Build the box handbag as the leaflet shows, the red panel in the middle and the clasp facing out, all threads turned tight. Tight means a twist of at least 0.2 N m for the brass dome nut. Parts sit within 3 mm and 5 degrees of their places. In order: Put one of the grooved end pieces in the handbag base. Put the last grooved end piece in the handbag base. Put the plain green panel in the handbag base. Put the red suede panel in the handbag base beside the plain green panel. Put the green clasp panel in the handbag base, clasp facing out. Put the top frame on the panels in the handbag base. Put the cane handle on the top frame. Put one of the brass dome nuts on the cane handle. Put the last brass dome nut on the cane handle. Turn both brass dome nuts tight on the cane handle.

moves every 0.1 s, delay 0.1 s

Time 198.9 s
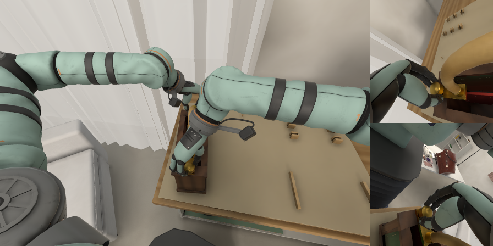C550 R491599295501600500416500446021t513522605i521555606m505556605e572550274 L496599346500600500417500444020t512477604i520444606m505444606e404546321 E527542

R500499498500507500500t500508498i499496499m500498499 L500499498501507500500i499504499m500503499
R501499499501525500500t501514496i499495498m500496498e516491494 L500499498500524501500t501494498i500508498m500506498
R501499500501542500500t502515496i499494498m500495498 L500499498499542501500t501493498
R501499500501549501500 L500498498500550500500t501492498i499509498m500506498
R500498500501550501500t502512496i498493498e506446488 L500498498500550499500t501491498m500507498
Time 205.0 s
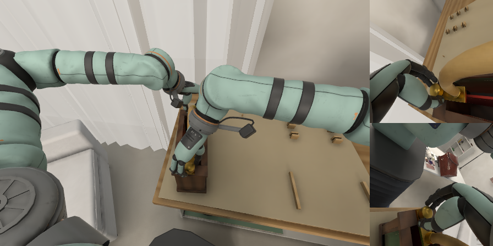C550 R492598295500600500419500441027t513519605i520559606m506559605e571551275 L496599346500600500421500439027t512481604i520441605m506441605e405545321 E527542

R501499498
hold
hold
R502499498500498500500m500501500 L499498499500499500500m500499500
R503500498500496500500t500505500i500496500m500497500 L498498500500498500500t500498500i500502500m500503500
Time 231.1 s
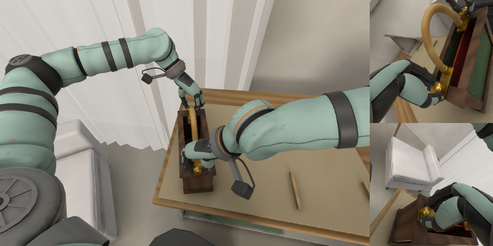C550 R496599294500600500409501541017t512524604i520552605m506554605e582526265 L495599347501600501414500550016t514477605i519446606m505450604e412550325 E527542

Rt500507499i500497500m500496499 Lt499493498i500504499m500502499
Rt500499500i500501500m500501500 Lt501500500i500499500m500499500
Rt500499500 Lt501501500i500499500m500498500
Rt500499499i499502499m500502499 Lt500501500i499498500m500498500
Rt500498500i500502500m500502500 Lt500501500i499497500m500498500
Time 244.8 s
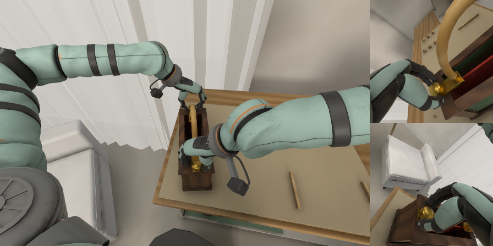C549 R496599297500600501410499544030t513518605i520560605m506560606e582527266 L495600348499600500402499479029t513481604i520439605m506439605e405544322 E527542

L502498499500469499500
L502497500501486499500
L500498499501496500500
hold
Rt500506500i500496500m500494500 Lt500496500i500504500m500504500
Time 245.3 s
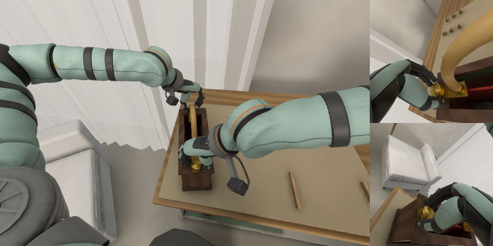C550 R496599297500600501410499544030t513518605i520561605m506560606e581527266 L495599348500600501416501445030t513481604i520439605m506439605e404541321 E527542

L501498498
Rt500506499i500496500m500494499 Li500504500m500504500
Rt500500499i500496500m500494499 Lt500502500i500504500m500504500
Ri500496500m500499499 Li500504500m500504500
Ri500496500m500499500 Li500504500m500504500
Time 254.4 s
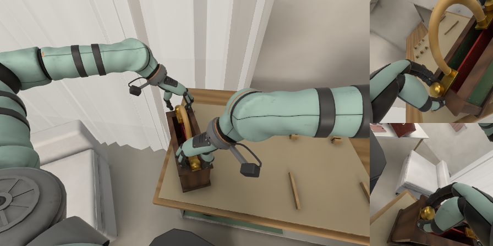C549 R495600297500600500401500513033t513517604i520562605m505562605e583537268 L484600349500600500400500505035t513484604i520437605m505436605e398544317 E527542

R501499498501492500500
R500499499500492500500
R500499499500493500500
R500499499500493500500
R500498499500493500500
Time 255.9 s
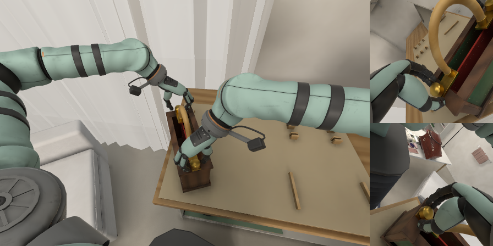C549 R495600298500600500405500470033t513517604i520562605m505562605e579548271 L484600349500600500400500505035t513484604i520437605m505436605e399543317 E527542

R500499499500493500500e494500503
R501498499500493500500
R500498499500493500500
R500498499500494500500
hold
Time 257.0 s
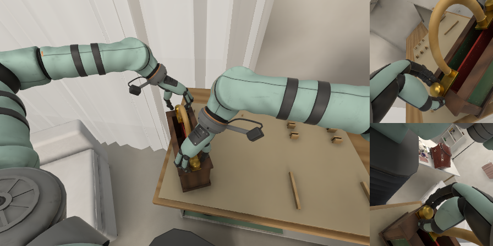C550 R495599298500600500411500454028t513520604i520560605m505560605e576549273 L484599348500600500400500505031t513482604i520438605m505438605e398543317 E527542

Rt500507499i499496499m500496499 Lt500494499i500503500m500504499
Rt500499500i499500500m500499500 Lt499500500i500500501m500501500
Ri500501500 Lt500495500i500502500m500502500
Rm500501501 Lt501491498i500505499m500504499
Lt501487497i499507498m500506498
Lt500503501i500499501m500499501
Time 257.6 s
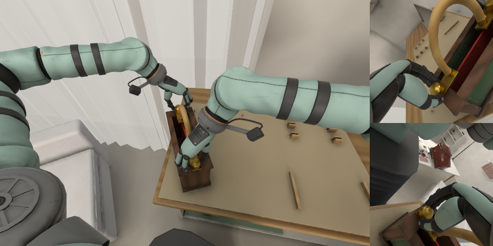C550 R495599298500600500411500454028t513519604i520559605m505560605e576549273 L484599349500600500400500505020t513477603i520443605m505444604e398543317 E527542

Li500497501
Lt500506501i501497500
Lt500503500i500499500
Lt500501500
R500499498 Lt500499500
Rt500505500i500495500m500495500 Lt500494500i500505500m500506500
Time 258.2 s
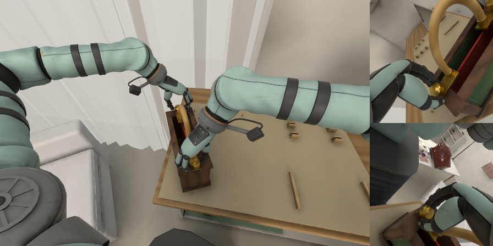C550 R495599298500600500411500454028t513519604i520559605m505560605e576549273 L484599348500600500400500505029t513482605i520440606m505440606e398543317 E527542

Li500506500
R501498498i500495500m500495500 Lt500494500i500506500m500506500
Rt500499500m500494500 Lt500500499i500506500m500506500
Rt500505499m500497499 Lt501495499i500503499m500503499
Rt501515496i499493498m500493497 Lt501485496i499507498m500506497
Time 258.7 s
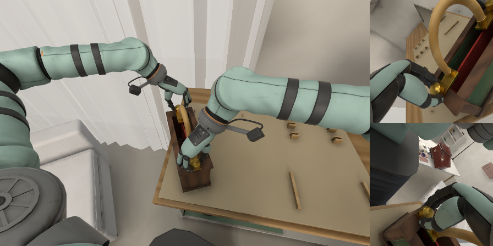C550 R495599298500600500411500454021t513521604i520555606m505555606e576549273 L484599348500600500400500505020t512479605i520446606m505447606e398543317 E527542

Rt503524491i498489496m499489494 Lt503475492i498511496m499510495
Rt502518494i499491497m500491496 Lt503473489i498513495m499512494
Rt502516495m500492496 Lt504473490i498514495m499513494
Rt502516495
Rt502517494
hold
Rt502518494i498491497
Rt502519494m500491496
hold
R500498497t502520493i498490497
hold
Rt502522492i498489496m499490496
Rt503524491m499489495
hold
R500498497501501500500
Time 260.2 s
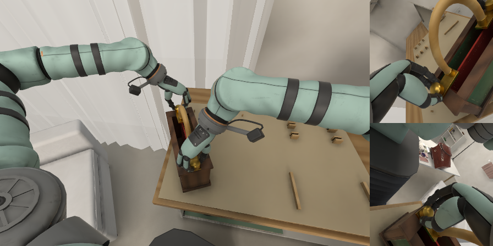C550 R495600297500600500411500454017t513524604i521553605m505553605e576549272 L484599348500600500400500505016t512476604i521447605m504449605e398543317 E527542

R500498497501507500500
R500497498500515500500
R500497498500518500500
R500498498500518500500
R500498498500518501500
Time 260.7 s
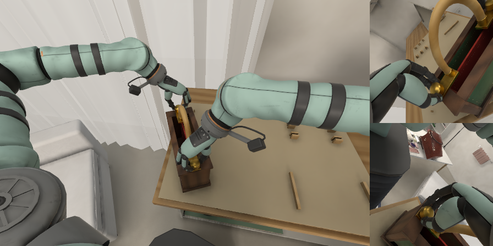C550 R495599297501600500403501474017t510524604i521553605m505553605e579547271 L484599348500600500400500505016t512476604i521447605m504449605e398543317 E527542

R500498498500518501500t508524491 Lt505473489i497515494m501511495
R500498498500518500500e504482496
R500498497500517500500
R500498497500511500500t511524491i497489496
hold
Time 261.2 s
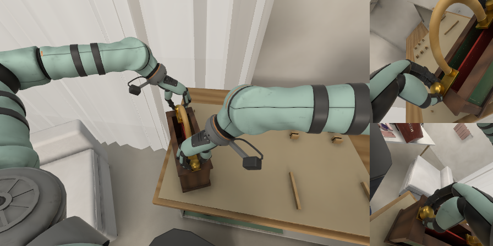C550 R495599297500600500400500507016t507525603i521552604m505554604e582538268 L484599348500600500400500505016t512476604i521447605m506448605e398543317 E527542

hold
R500498497501508500500t514524491
R500498497501515500500
R500498497500510500500 Lt506474489
Rt516524490
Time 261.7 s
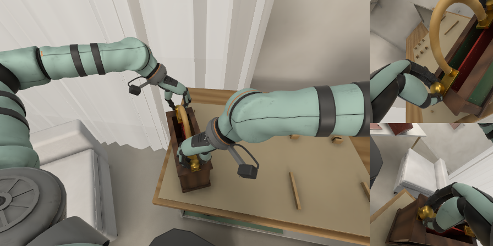C550 R495599297500600501402500519015t507525603i520553605m505553604e582534267 L484599348500600500400500505016t512476604i521447605m506448605e398543317 E527542

hold
R501498497500501499500i497487495
L500498498500499500500
hold
Rt516522490i497485495
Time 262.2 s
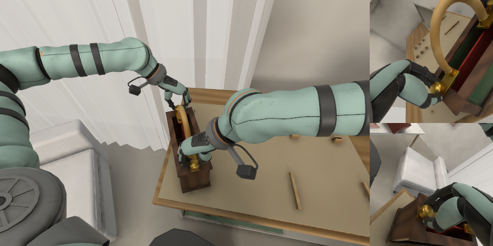C550 R495599297500600500402500521015t508526603i521555605m504553604e582532267 L484599348500600500400500505016t512476604i521447605m506448605e398543316 E527542

R500498497
R500498497500504500500t517523490
R500498496500512500500
R500498495500513500500i496484494m500492496
R500498496500507500500
R500498496t514520491i497481493m500497499 Lt505475490i496518493m499508496
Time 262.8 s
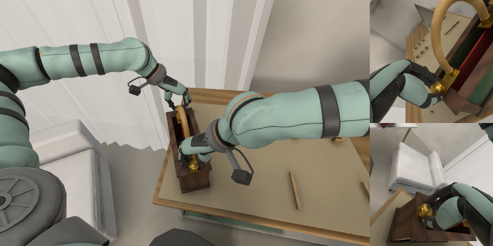C550 R495599297500600500405500532012t511528603i521556605m504549603e580527266 L484599348500600500400500505014t513475604i522445605m506450604e398543317 E527542

Rt512518492i497481493m500498500 Li495520493m499504498
hold
R500499498500500500500 L500498498
R500498498
R500498497t509517492i500482494 L500498499500500500500
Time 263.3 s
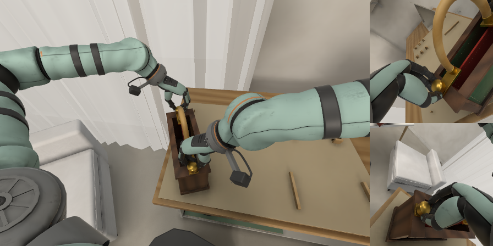C550 R495599298500600500406500534005t518531602i517554605m504543601e580527266 L484599348500600500400500505010t514472603i520444606m505454603e398543316 E527542

Rt502514494i501485495m500497500 Lt502481492i499517495m500506498
Rt495512495i501497500
Rt495512495 Lt502490496m500507498
Ri500498500m499496498 Lt502489495i499510496m499507497
R500499498500500500500t495511494m500497499 L500498498t502488495m499507497
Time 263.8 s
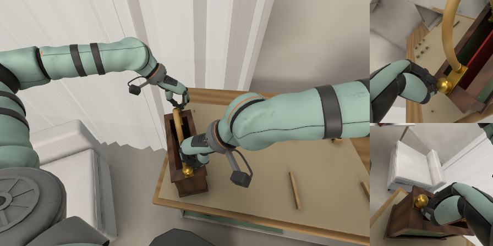C550 R495599297500600500406500533000t522539600i518542602m505541601e580527266 L484599348500600500400500505000t514459600i519454604m505457602e398543317 E527542

Rm500498500 Lt502488494
Ri499495498 Lt501489494m500506497
Rt497507494m500499500
Ri499494498 Li498509497
R500499498t497506495
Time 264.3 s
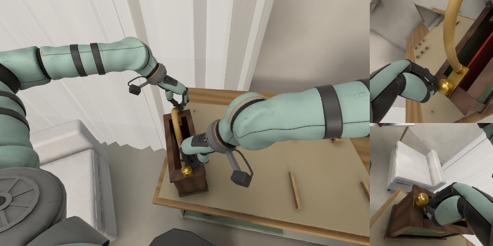C550 R495599297500600500406500533000t518542598i518546604m505537600e580527267 L484599348500600500400500505000t514458599i521455604m505460602e398543317 E527542

Ri499493498
Rt498505496 Lm499506498
Ri499494498
Lt500491494
Rt498501498i500497499m500503501 Lt501497497i498505498m501500499
Rt497490502i501507502m501512504 Lt499513503i500495501m502488503
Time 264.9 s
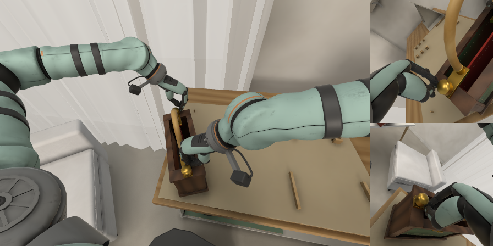C550 R495599297500600500406500533000t517541596i518546605m505537600e580527267 L484599348500600500400500505000t513453597i521457604m503465600e398543317 E527542

Rt497477505i502518503m502522505 Lt499529507i501483503m501478505
R500499499t497474505i502519503m502524505 Lt498532507i501483502m501479505
Rt498480504i502520502m501521503 Li501485501m501482503
Rt499489503i502516500m499516501 Lt500514502
Rt500496502i502512498m499513500 Lt501506501i499494499
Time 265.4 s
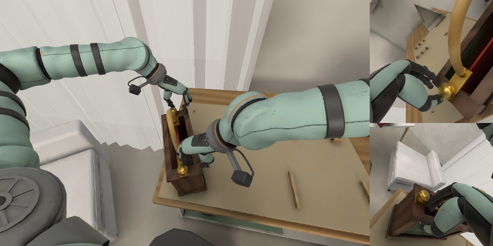C549 R495598297499600501406499533029t513517601i519560607m507558605e580527267 L484599349500600500400500505027t511481603i522441606m505442605e398543318 E527542

Rt500500501i501504497m498510500 Lt501501500i498498499
Ri500498499m497504500 Lt501498500i498500500
Ri499495500m498498500 Li499501500
Rt500501501i499494501m499496501
Rt500501501m500496500 Lt500499501
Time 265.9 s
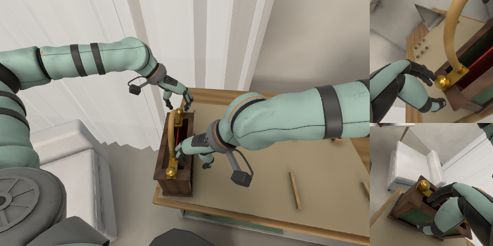C550 R495599297500600500406500533042t513514603i520568605m505568605e580527266 L484599349500600500400500505036t512485604i520436606m505438606e398543317 E527542

Rm500497500
hold
Rt500501500i500499500m501498500
Ri500499499
hold
hold
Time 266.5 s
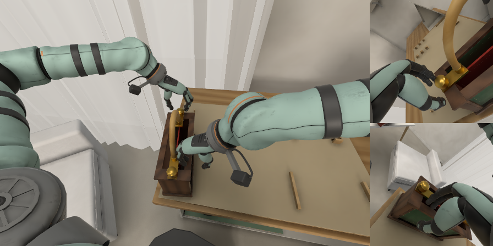C550 R495599297500600500406500533035t513515604i520563605m506562605e580527267 L484599349500600500400500505034t512484605i520437606m505438606e398543317 E527542

hold
hold
R500499499500501500500
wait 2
R501488497 L499487499
R503476494t500497500i500504500m500504500 L496475499t500502500i500498500m500497500
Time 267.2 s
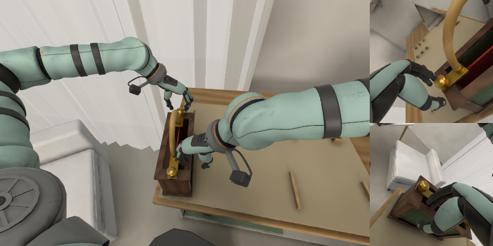C550 R495598297500600500406500534035t513515604i520563605m506562605e580526266 L484599348500600500400500505034t512484605i520437606m505438606e398543317 E527542

R511468486t500493500i500508500m500508500 L486467500t500507500i500493500m500492500
R519464480 L475463503t500507500i500493500
R523464476 L470463504
R524466477 L470466504
R519473482 L476473504
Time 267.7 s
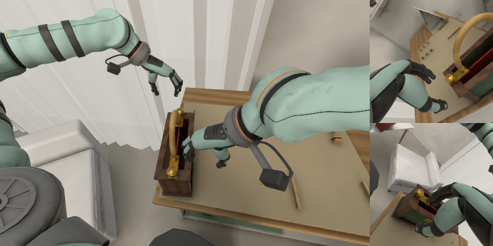C550 R502583290500600501406499534048t513509604i520570605m506570605e589517257 L474582350500600500400500505048t512491605i520430606m505430606e393536311 E527542

R513482488 L483481503
R507491493 L491490501
hold
hold
hold
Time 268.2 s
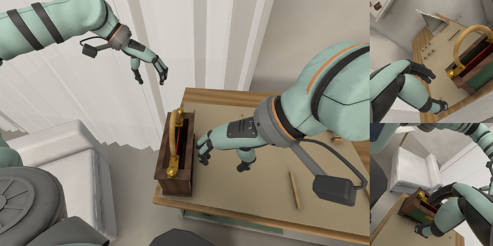C549 R508574285500600500406500534050t513508604i520571605m506570605e595514249 L466574352500600500400500505049t512491605i520430606m505430606e390533307 E527542

hold
hold
hold
hold
hold
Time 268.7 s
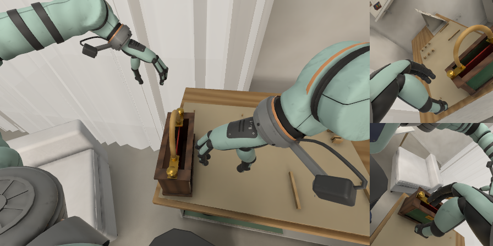C549 R508574285500600500406500534050t513508604i520571605m506570605e595514249 L466574352500600500400500505049t512491605i520430606m505430606e390533307 E527542

hold
hold
hold
hold
hold
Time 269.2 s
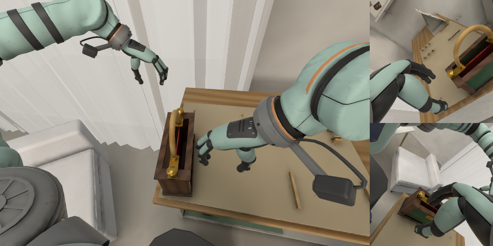C550 R508574285500600500406500534050t513508604i520571605m506570605e595514249 L466574352500600500400500505049t512491605i520430606m505430606e390533307 E527542

done
